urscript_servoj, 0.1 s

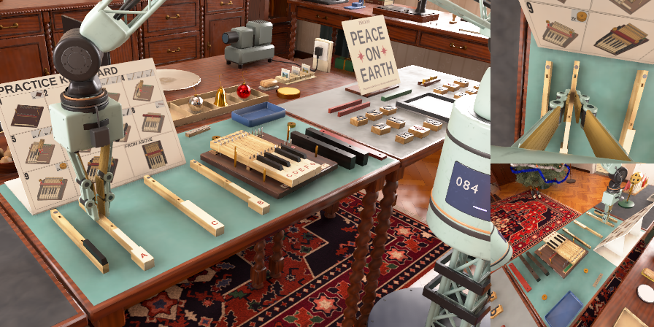R joints 31 62 71 0 47 59, 859 -501 39, 0 0 -100, -100 0 0, 11. Torso joints 166. Base. Camera 1239 386 624, -60 -66 -45, -75 66 3
servoj([0.5437, 1.0759, 1.2421, -0.0003, 0.8252, 1.0252])
rq_move(239)
set_torso([0.166])
set_base([0.000, 0.000, 0.0000])

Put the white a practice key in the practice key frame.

servoj([0.5484, 1.0479, 1.2675, -0.0006, 0.8271, 1.0207])
rq_move(255)
set_base([0.000, 0.000, 0.0001])
